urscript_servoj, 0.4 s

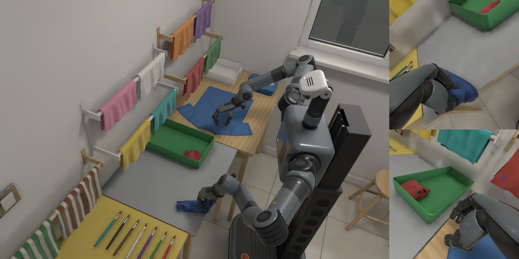R joints 98 131 -133 126 -86 21 -171, 389 -342 121, 0 26 -97, 100 -4 -1, 35, tips 17 21 123, 26 73 125, 6 73 125, -15 73 121. L joints 71 82 -108 140 27 -50 83, 412 158 54, -17 5 -98, -94 28 18, 3, tips 15 -42 121, 24 -58 125, 6 -64 123, -13 -56 121. Torso joints 617. Base. Camera 465 1039 1346, 4 -73 -68, -99 -12 7
servoj([1.7097, 2.2919, -2.3249, 2.1996, -1.4934, 0.3657, -2.9910]) # right
rq_move(161) # right
set_thumb([0.017, 0.021, 0.123]) # right
set_index([0.026, 0.073, 0.125]) # right
set_middle([0.006, 0.073, 0.125]) # right
set_ring([-0.015, 0.073, 0.121]) # right
servoj([1.2321, 1.4287, -1.8929, 2.4497, 0.4758, -0.8695, 1.4459]) # left
rq_move(247) # left
set_thumb([0.015, -0.042, 0.121]) # left
set_index([0.024, -0.058, 0.125]) # left
set_middle([0.006, -0.064, 0.123]) # left
set_ring([-0.013, -0.056, 0.121]) # left
set_torso([0.617])
set_base([0.000, 0.000, 0.0000])

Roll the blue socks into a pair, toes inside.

servoj([1.7096, 2.2917, -2.3251, 2.1993, -1.4925, 0.3655, -2.9918]) # right
rq_move(160) # right
set_middle([0.006, 0.072, 0.125]) # right
set_ring([-0.015, 0.072, 0.121]) # right
servoj([1.3864, 1.3024, -1.8664, 2.3415, 0.9985, -0.9479, 1.2357]) # left
rq_move(255) # left
set_thumb([0.021, -0.068, 0.108]) # left
set_index([0.023, -0.037, 0.116]) # left
set_middle([0.006, -0.059, 0.121]) # left
set_ring([-0.014, -0.057, 0.121]) # left
